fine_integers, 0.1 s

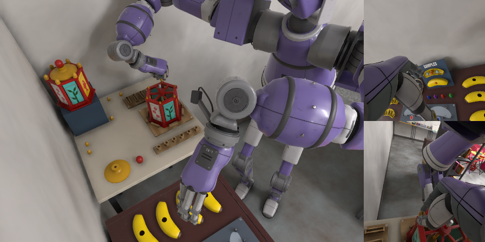R 211 -449 967, -26 -15 -95, -56 83 3, 4, tips 15 33 124, 16 58 126, 6 45 65, -10 42 58. L 605 -7 1115, 0 0 -100, -100 0 0, 96, tips 15 12 123, 21 -106 124, 4 -106 125, -13 -107 122. Base. Camera 812 148 1632, -50 -43 -75, -58 81 -8
21083,-44870,96684,8447,-27117,926,371,1476,3284,12441,1572,5799,12592,644,4512,6460,-991,4221,5775,60485,-708,111500,-22234,22184,-54,9600,1505,1200,12308,2111,-10567,12423,395,-10621,12529,-1255,-10689,12155,0,0,0

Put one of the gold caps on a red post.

21126,-44880,96474,8475,-27349,1133,0,1509,4151,12261,1662,5109,12327,640,4505,6437,-987,4144,5847,60484,-707,111504,-22232,22184,-55,9600,1503,1198,12309,2112,-10565,12424,394,-10619,12530,-1256,-10691,12154,0,0,-1
